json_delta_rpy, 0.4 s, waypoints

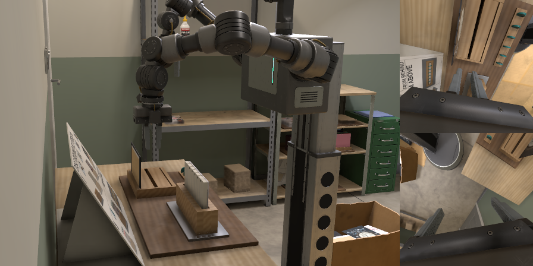R 431 -219 336, 0 0 -100, 82 57 0, 110. L 621 206 180, -1 0 -100, -99 11 1, 22. Base. Camera 1042 1605 578, -37 -90 -24, -93 38 1

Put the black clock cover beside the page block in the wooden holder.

{"right": {"position": {"x": -0.2, "y": 0.0, "z": 0.1}}, "left": {"position": {"x": 29.8, "y": -99.9, "z": -0.2}, "rotation": {"roll": 0.1, "pitch": -0.5, "yaw": 0.5}}, "base": {"forward": -0.1, "left": 0.0, "turn_left": 0.0}}
